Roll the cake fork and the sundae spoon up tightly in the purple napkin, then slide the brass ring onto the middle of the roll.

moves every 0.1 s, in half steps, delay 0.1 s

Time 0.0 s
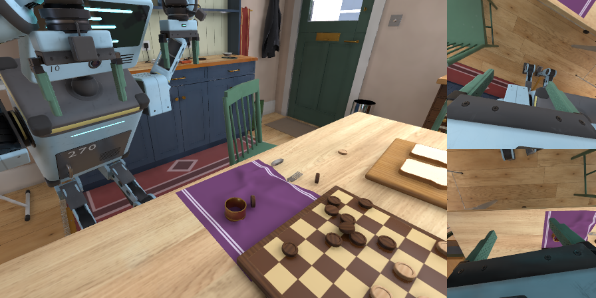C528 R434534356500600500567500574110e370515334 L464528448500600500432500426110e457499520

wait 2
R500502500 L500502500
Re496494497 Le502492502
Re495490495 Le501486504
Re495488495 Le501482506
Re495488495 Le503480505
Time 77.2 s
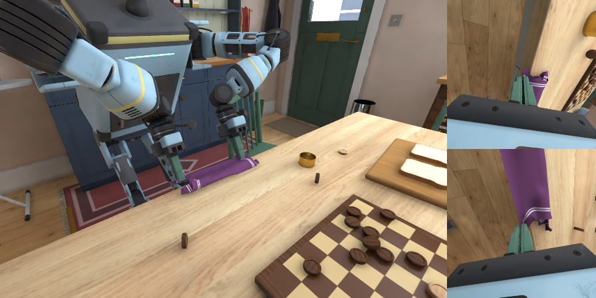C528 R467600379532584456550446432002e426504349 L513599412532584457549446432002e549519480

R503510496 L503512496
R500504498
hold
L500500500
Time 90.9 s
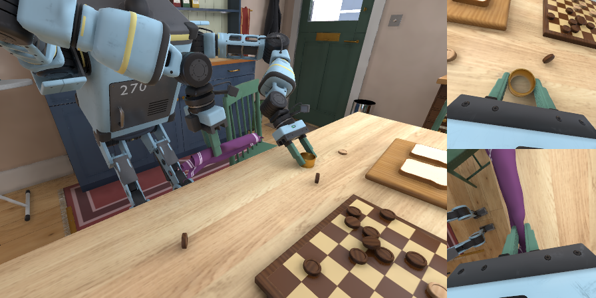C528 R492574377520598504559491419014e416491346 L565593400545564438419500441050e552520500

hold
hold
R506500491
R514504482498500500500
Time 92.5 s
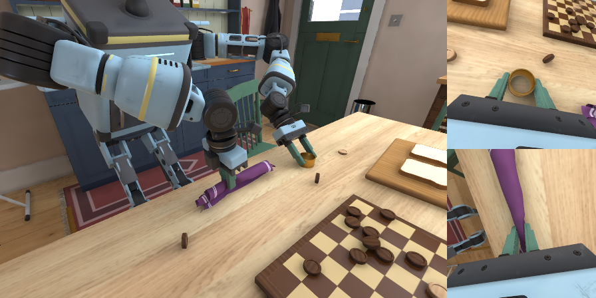C528 R499592368507598520559512420014e425512347 L565593400545564438419500441050e552520500

R478512529518500514500
R484510521514500511500
R489508514509500506500
R495506507506500503500
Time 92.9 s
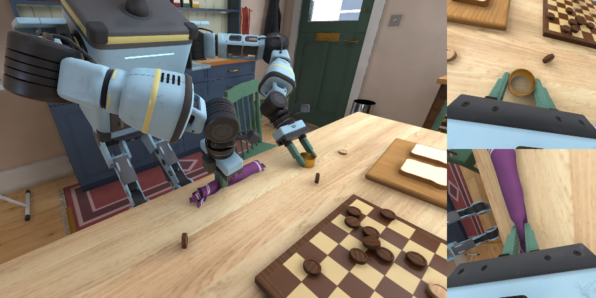C528 R495595374498595532557528423014e425516347 L565593400545564438419500441050e552520500

hold
hold
hold
hold
R500500500500500500516 L502494500
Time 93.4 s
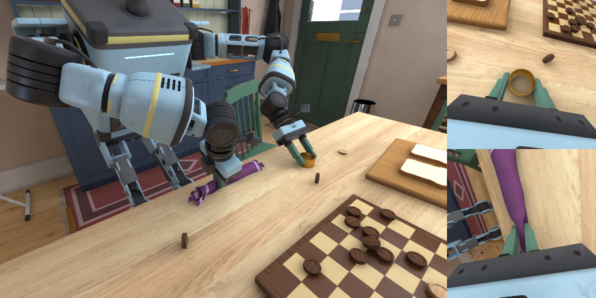C528 R495596374497594534557529423014e425517347 L565593400545564438419500441050e552520500

R500498500500500500523 L502484500
R500496500496500497500 L500466500
R501500496494502491505 L498458500500500502500e500470508
R500498498491502482500 L495460505498494510500e500466510
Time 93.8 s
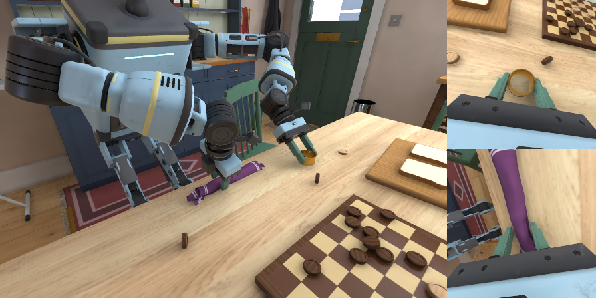C528 R495595374500595532557526422042e424515346 L565587400545565438419500441050e552516502

R503500496488502475500 L490472510500488520500e500474510
R503502496487502469500 L488486512500480535500e499480506
R502504498488502467500 L490496508499472547500
R502504498491502474500 L490500508501468551500
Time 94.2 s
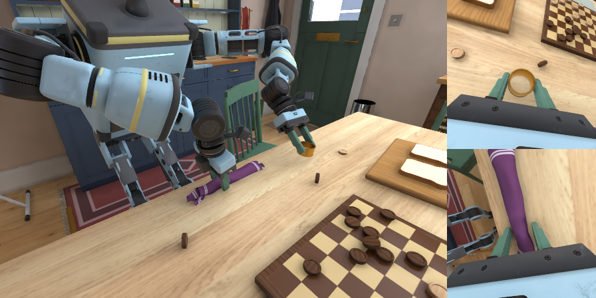C528 R495595373521595522559506420042e417511343 L563583403537574444431481430050e552511503

R500510502495502485503 L486504510501470551500
R500508500498500491500 L486500510500470553500
R500504500500500498460 L486502510500468553500
R500502500500500500460 L484502509500468553500
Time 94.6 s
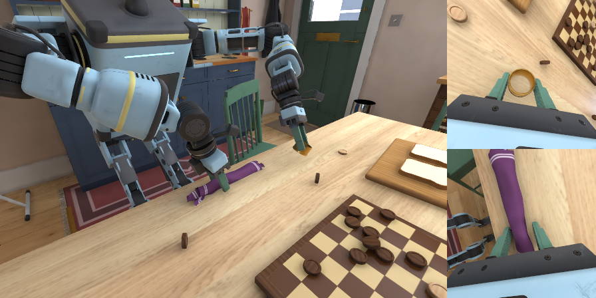C528 R495597373528594520559500419045e415511341 L561584404520584450455462419050e552510504

R500502502500500500461 L482502511500468553500
L482502511501470551500
L482502509501470551500
R500502502 L482502507500470553500
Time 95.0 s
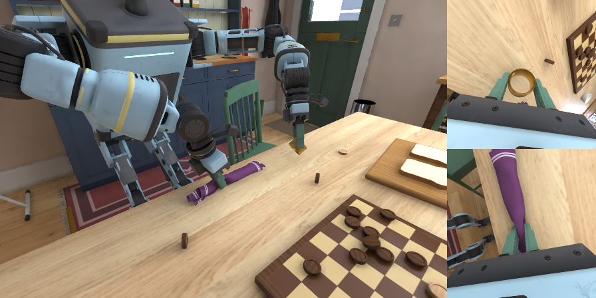C528 R495597374528594520559500419014e415511341 L557584406498588452492452413050e552513506

R498502502 L482500507500468553500
L483500505498468553500
R498502502 L481498505499470551500
L483498503501470551500
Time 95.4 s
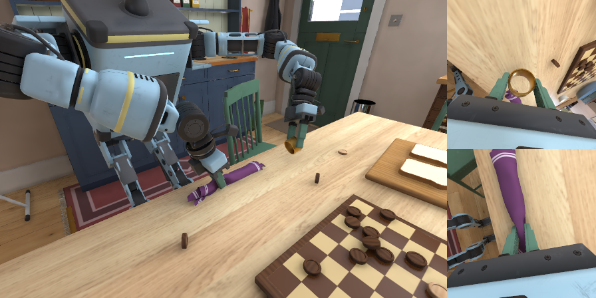C528 R495597374528594520559500419014e414511341 L553584408473581448535458416050e552519509

L480498500501472549500
L460504495500480533500e499512506
L445510492500492512500e500498500
L449508490e501494494
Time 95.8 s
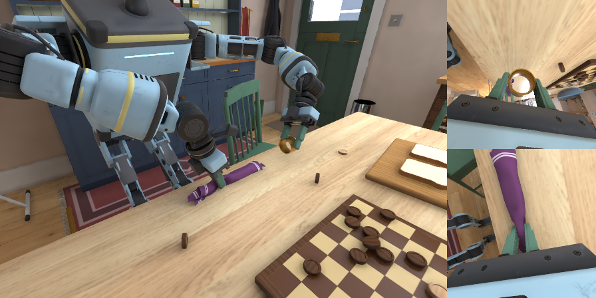C528 R495597374528594520559500419014e414511341 L547585407462573443556469423050e552521510

L465506491
L483502495
hold
hold
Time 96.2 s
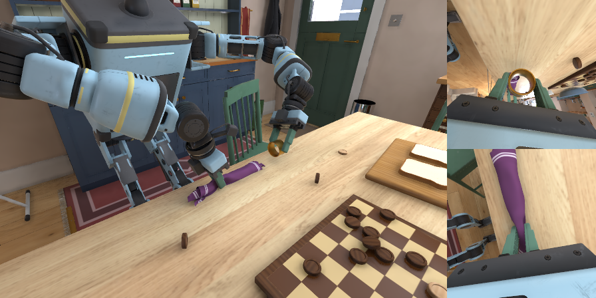C528 R495597374528594520559500419014e414511341 L540586406462573443556469423050e552521509

hold
hold
hold
hold
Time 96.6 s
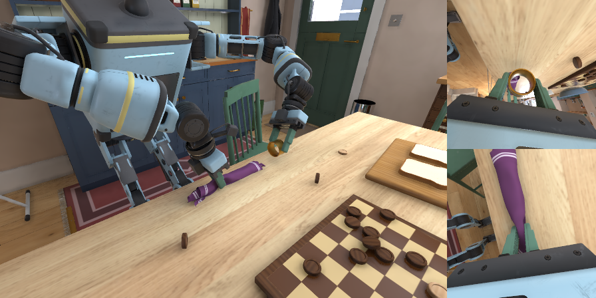C528 R495597374528594520559500419014e414511341 L540586406462573443556469423050e552521509

hold
hold
hold
R500498500504500503500
R500494500509500506500
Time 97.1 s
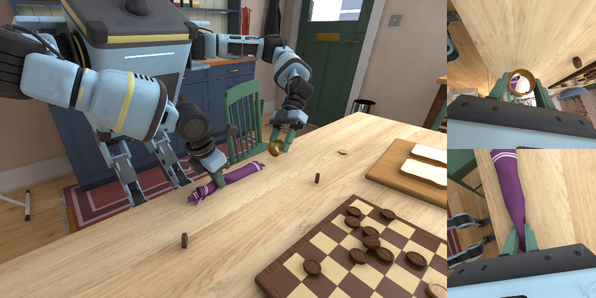C528 R495597374527594521559501419014e414511341 L540586406462573443556469423050e552521509

R500488498514500511500
R500480498519500516500
R502470498523500519500
R500464500523500517500 L500500500
